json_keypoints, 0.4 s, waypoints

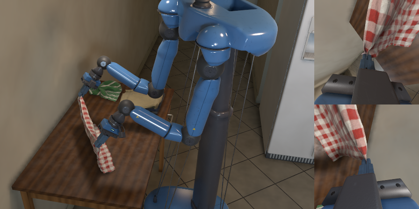R 534 -371 1051, 63 2 -78, 78 0 63, 2. L 529 52 1023, 63 0 -78, -78 0 -63, 2. Base. Camera 721 1301 2041, -30 -79 -54, -94 34 3
{"right": {"points": [458.8, -373.7, 1144.3, 525.2, -371.0, 1043.7, 542.7, -371.1, 1057.7]}, "left": {"points": [453.4, 51.6, 1116.0, 520.6, 51.8, 1016.0, 537.4, 51.8, 1029.7]}, "base": [0.0, 0.0, 0.000]}

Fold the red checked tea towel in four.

{"right": {"points": [484.7, -371.6, 1123.5, 549.3, -370.8, 1021.8, 567.1, -370.9, 1035.6]}, "left": {"points": [475.8, 52.1, 1097.6, 541.6, 52.1, 996.7, 557.9, 52.2, 1009.5]}, "base": [-0.1, 0.1, 0.000]}
